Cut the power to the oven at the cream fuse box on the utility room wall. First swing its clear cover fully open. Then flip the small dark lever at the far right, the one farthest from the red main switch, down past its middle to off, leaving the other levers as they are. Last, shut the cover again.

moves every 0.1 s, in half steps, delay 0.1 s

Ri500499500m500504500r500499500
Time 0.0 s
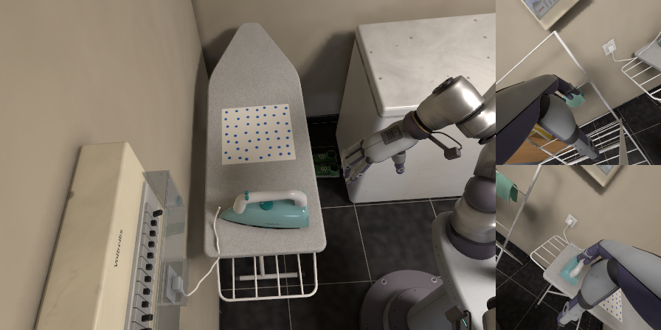C557 R558699366500600500401500487105t516488636i528615637m505616638r482616634 L542699258500600500599500511106t517512636i528385637m506384638r482384634

Ri500503499m500513497r501491501
Ri499489503m500513497r501487502
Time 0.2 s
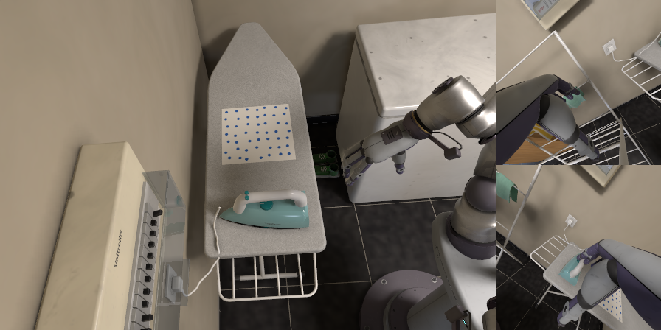C557 R558699366500600500401500487105t516488636i528614637m505618638r482615634 L542699258500600500599500511106t517512636i528385637m505384638r482384634

Ri499487503m500513496r501487502
Rm500513495r501487501
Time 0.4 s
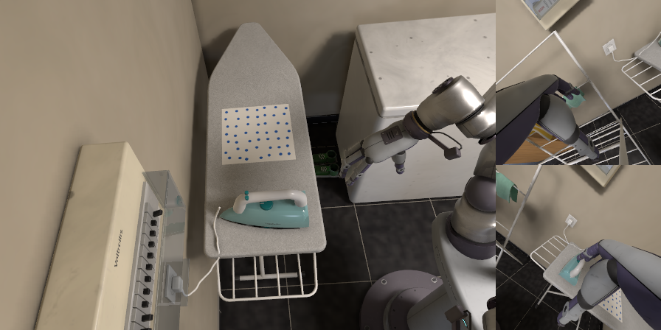C557 R558699366500600500401500487105t516488636i528611639m505628635r483606635 L542699258500600500599500511106t517512636i528385637m505384638r482384634

Ri499487502m500513495r501487501
Ri499487501m500511495r501487500
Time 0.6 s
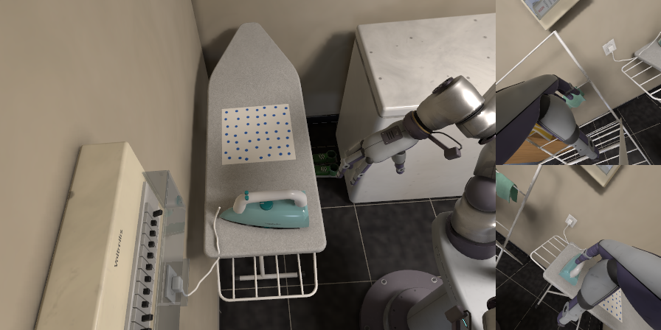C557 R558699366500600500401500487105t516488636i527602640m506635633r484599636 L542699258500600500599500511106t517512636i528385637m505384638r482384634

Ri499487501m500508497r501487499
Ri499490500m500506497r501487499
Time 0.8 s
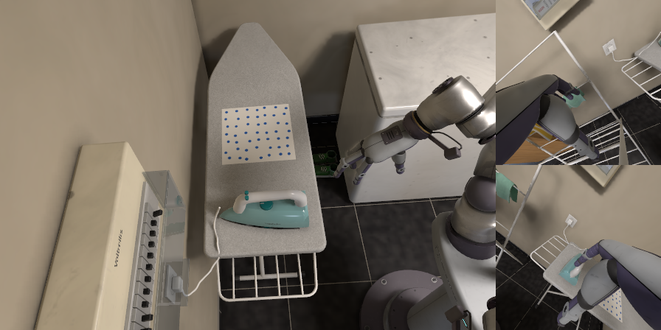C557 R558699366500600500401500487105t516488636i526593641m506642630r485591636 L542699258500600500599500511106t517512636i528385637m506384638r482384634

Ri499492500m500505498r501487498
Rm500505498r501488498
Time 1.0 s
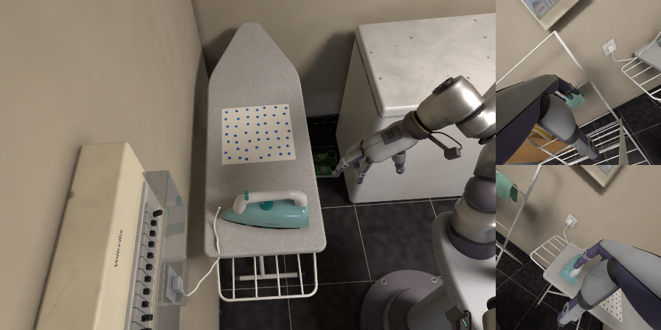C557 R558699366500600500401500487105t517488636i526587641m505646628r485582635 L542699258500600500599500511106t517512636i528385637m506384638r482384634

Ri500495499r501488497
Rm500504498r501488496
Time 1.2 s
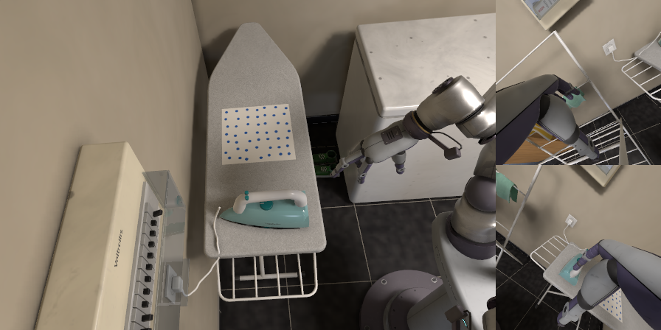C557 R558699366500600500401500487105t517488636i525584641m505648627r486577634 L542699258500600500599500511106t517512636i528385637m506384638r482384634

Rm500504498r501488496
R492498492502500504500i500496499m500504498r501489495
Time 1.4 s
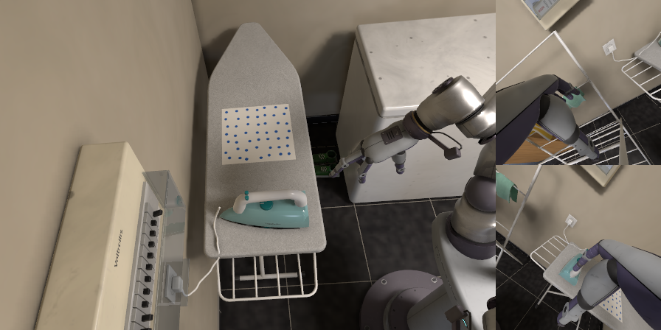C557 R558699366500600500401500487105t517488636i525581640m506651626r487567632 L542699258500600500599500511106t517512636i528385637m506384638r482384634

R477496483506498510500i500496499r501489495
R457496469513496518500i500496499m500503498r501489494
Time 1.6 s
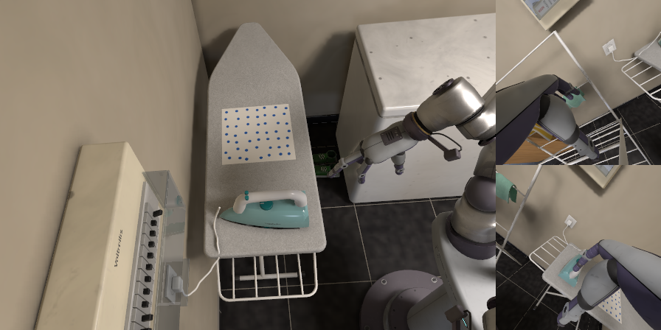C557 R557698364497600501401498487105t517488636i525580640m506654625r487560629 L542699258500600500599500511106t517512636i528385637m505384638r482384634

R443494460519494525500i500496499m500503498r501490494
R432492450521494529500i500496498m500503498r501490493
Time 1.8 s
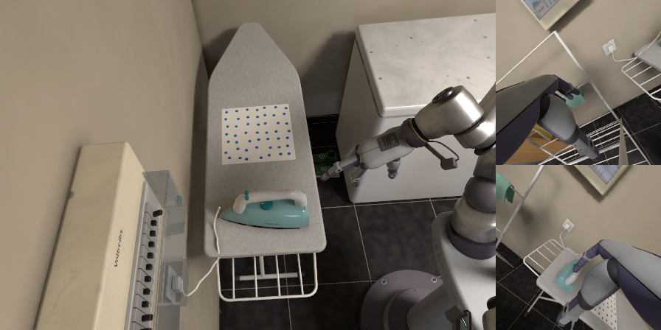C557 R551698361490599506401491485105t517488636i525577639m505655624r488554625 L542699258500600500599500511106t517512636i528385637m505384638r482384634

R430490448521494529500i500497499m500502499r501490493
R430492450521494529500r501491493
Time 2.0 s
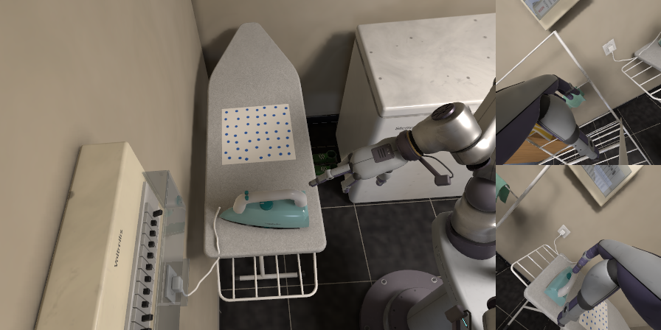C557 R543697356479597514403482482105t517488636i525574638m505657623r488548621 L542699258500600500599500511106t517512636i528385637m506384638r482384634

R432494452521492531500r501491492
R430496450521492531500r501492492
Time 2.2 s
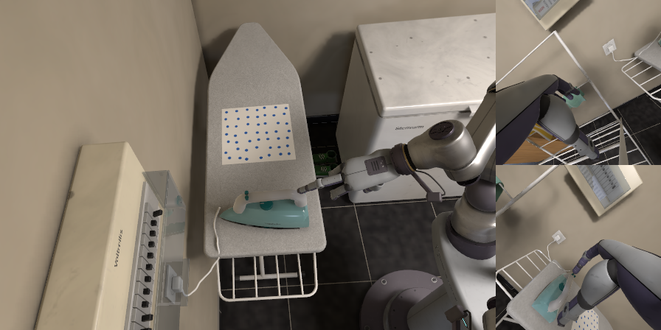C557 R535696351469593521406473478105t517487636i524574638m506658622r489542617 L542699258500600500599500511106t517512636i528385637m505384638r482384634

R430494450521494531500r501492491
R430494452521494531500r500493491
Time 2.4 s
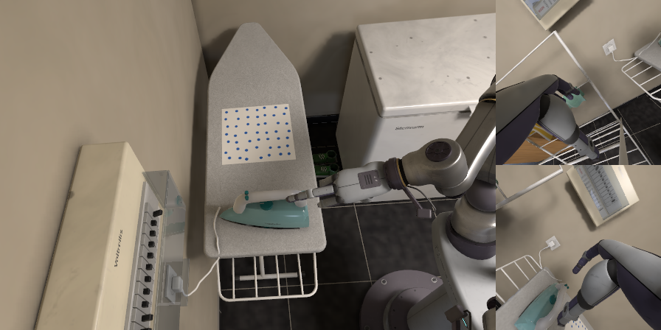C557 R529695347460588526409467474105t517488636i524574638m505658622r489538613 L542699258500600500599500511106t517512636i528385637m506384638r482384634

R428494452521492531500r500493491
R428494452521492531500r500494491
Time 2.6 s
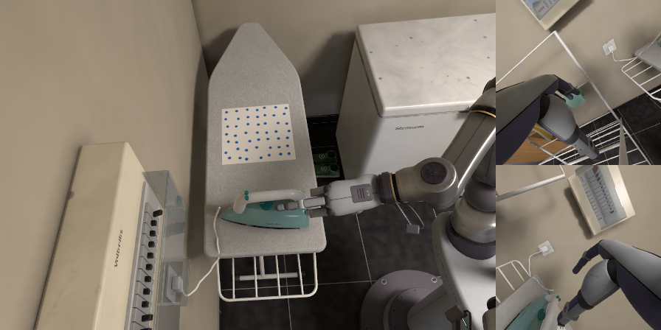C557 R519694340448579533416457468105t517488636i524574638m505658622r489532606 L542699258500600500599500511106t517512636i528385637m506384638r482384634

R428494454521494531500r500494490
R428494452521494529500r500495490
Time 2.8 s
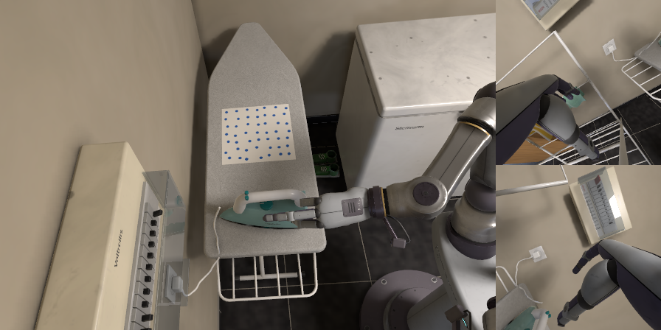C557 R511693335438569537422451462105t517488636i524574638m505658622r490528600 L542699258500600500599500511106t517512636i528385637m506384638r482384634

R428496452521494529500r500495490
R428496452521492531500r500497491
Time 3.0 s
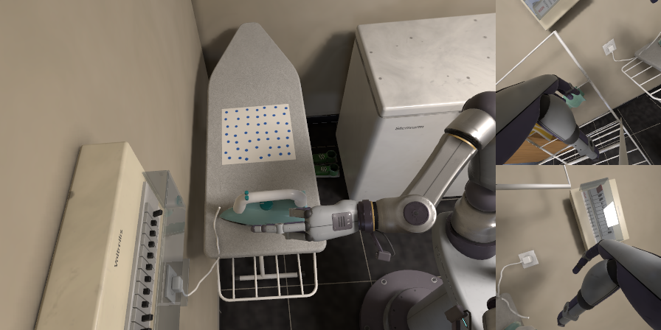C557 R505692332433562540426447458105t517488636i524574638m506658622r490526595 L542699258500600500599500511106t517512636i528385637m506384638r482384634

R428494454521492531500r500498493
R431494458519494529500r500500494
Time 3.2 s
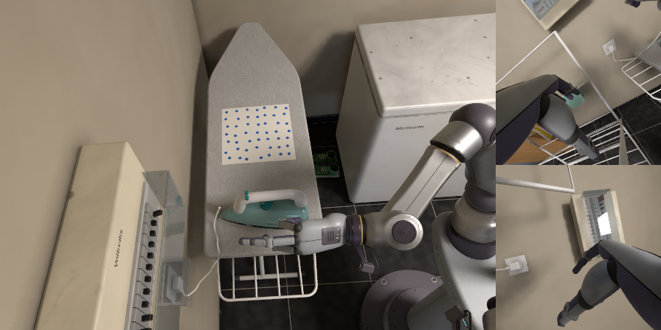C557 R495691325424548543435442450105t517488636i524574638m506658622r490523588 L542699258500600500599500511106t517512636i528385637m505384638r482384634

R435496460519494529500r500500495
R447498468517494523500r500501496
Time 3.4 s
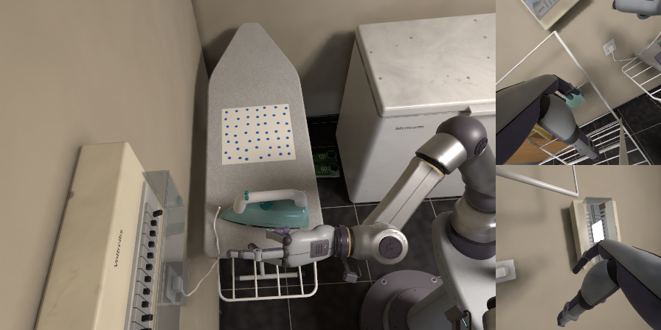C557 R488690320418536545443439445105t517488636i524574638m506658622r490523585 L542699258500600500599500511106t517512636i528385637m506384638r482384634

R459498475511496518500r500501496
R473498485506498512500r500501496
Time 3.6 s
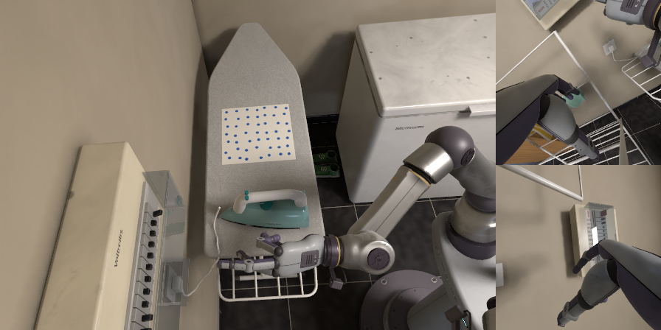C557 R482689317415527545448439440105t517488636i524574638m506658622r490523582 L542699258500600500599500511106t517512636i528385637m505384638r482384634

R486498492504498506500r500501496
R496498498r500501497
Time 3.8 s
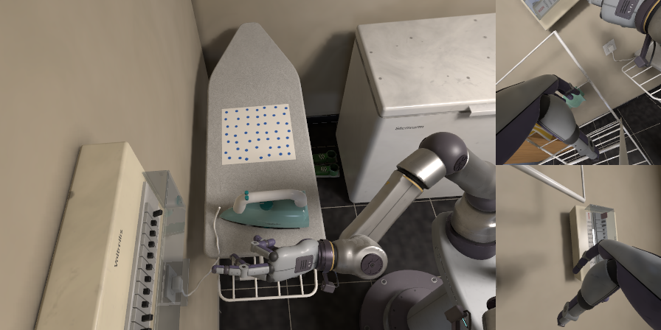C557 R480689315414523545451438439105t517488636i524574638m505658622r490524580 L542699258500600500599500511106t517512636i528385637m506384638r482384634

hold
hold
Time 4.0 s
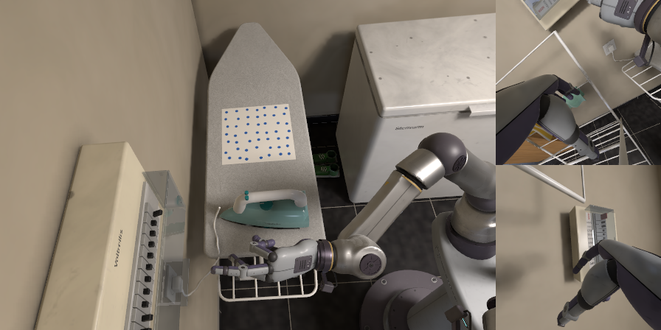C557 R480689315414523545452438438105t517488636i524574638m505658622r489524578 L542699258500600500599500511106t517512636i528385637m506384638r482384634

R498498500502500502500
R488490502510502502500
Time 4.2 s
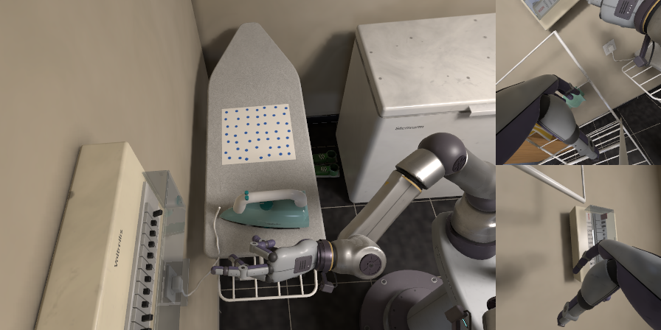C557 R480689315414522545452438438105t517488636i524574638m505658622r489524577 L542699258500600500599500511106t517512636i528385637m506384638r482384634

R478484507518506503500
R468478507526508505500
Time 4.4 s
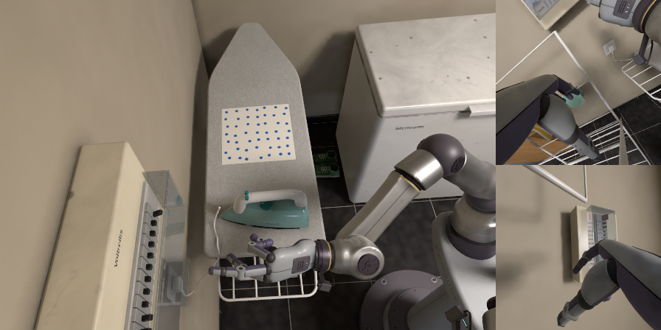C557 R478687316414519547451441436105t517488636i524574638m505658622r489525577 L542699258500600500599500511106t517512636i528385637m505384638r482384634

R464474507530508505500
R462470507532508505500
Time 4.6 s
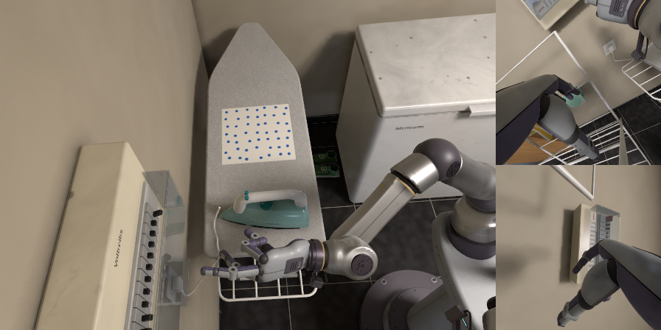C557 R474685317415513552450447432105t517488636i524574638m506658622r489525577 L542699258500600500599500511106t517512636i528385637m506384638r482384634

R462470507530508507500
R460474505524506507500
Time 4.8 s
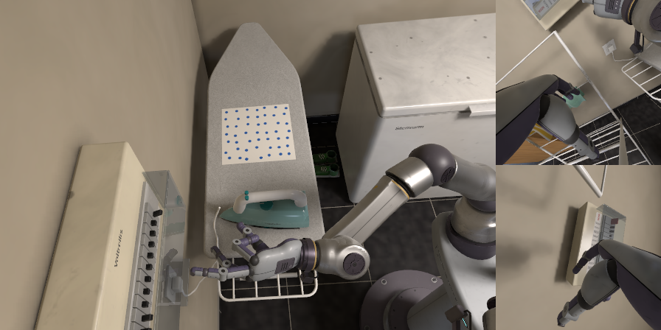C557 R470681318417505555449454427105t517488636i524574638m505658622r489525577 L542699258500600500599500511106t517512636i528385637m505384638r482384634

R462474503516502505500
R472470501508500504500
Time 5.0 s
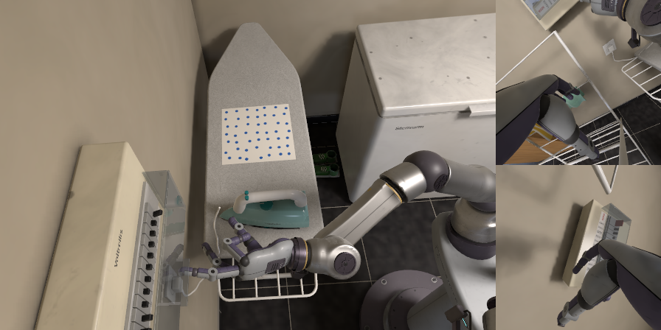C557 R466678318418498557448459425105t517488636i524574638m506658622r489525577 L542699258500600500599500511106t517512636i528385637m506384638r482384634

R488466502502498504500
R502464502
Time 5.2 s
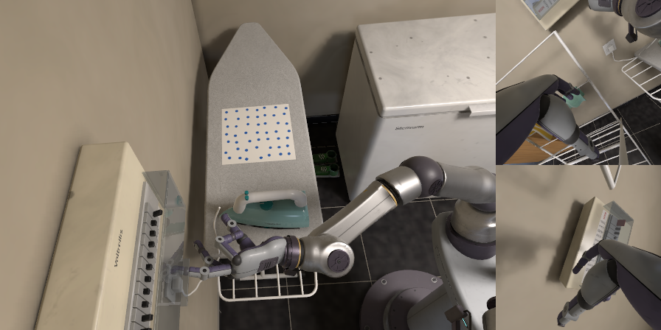C557 R464674318418496557449460424105t517488636i524574638m505658622r489525577 L542699258500600500599500511106t517512636i528385637m505384638r482384634

R510462502498496502500
R522454503496496504500m500502499
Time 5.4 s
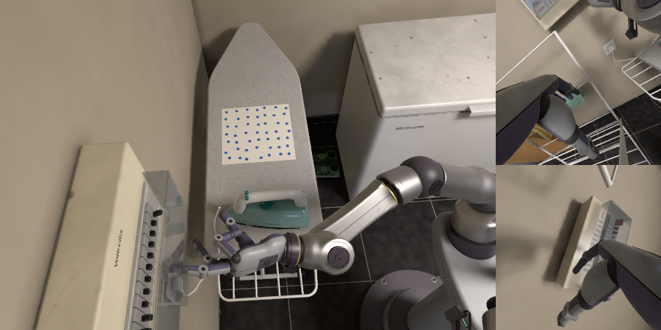C557 R463673318418496556450460423105t517488636i524574638m506656623r489525577 L542699258500600500599500511106t517512636i528385637m506384638r482384634

R536444507490498506500m500507495
R546450504482496505500m500509492
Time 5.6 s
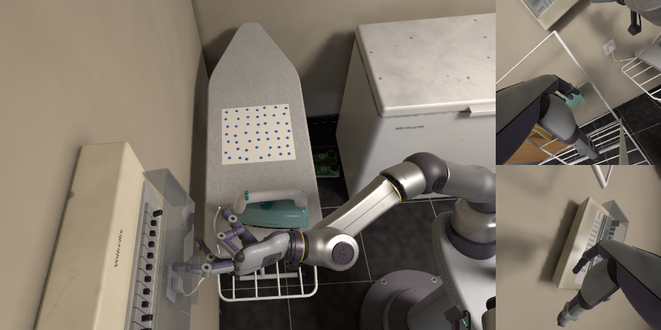C557 R467667319417494555451460422105t517488636i524574638m505656624r489525577 L542699258500600500599500511106t517512636i528385637m505384638r482384634

R546476498484494501500m500507493
R558464502484494501500
